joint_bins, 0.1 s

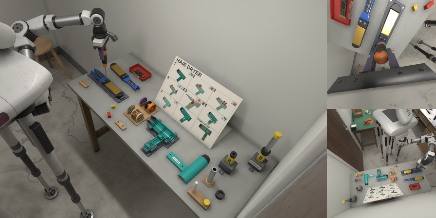R joints -55 114 72 106 62 99 13, 672 -33 216, 0 0 -100, -94 -33 0, 31. Torso joints 508. Base. Camera -140 -793 1021, 60 27 -75, 48 -87 7

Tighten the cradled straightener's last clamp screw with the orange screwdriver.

128 127 128 128 129 128 84 50 128 128 128 128
